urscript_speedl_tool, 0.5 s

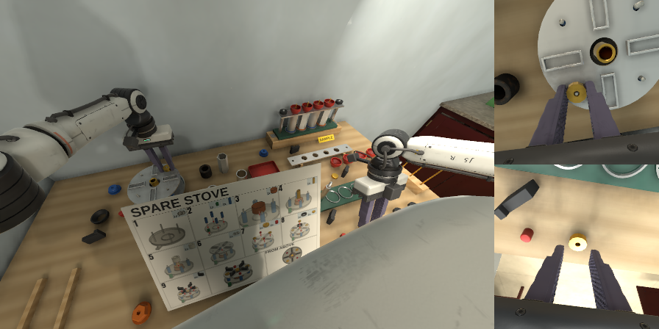R 377 502 200, 12 91 -39, 95 0 30, 37. L -299 466 396, 0 100 0, -97 0 -25, 26. Base. Head -24 49. Camera 1368, 0 75 66, 100 0 0

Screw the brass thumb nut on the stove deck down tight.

speedl(in_tool([0.000, 0.000, 0.000, 0.00, 0.00, 0.00]), a=5) # right
rq_move(182) # right
speedl(in_tool([0.000, -0.001, 0.000, 0.00, 0.00, 0.16]), a=5) # left
rq_move(183) # left
set_base([0.000, 0.000, 0.000])
set_head([0.00, 0.00])
